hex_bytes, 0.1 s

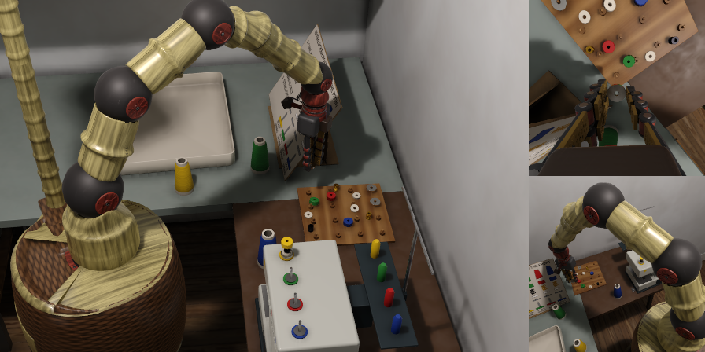R 129 1384 1532, 0 100 0, -50 0 -86, 27. Base. Camera 1521, 0 69 73, 100 0 0

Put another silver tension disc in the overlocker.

8428A873C800800800D09800800800
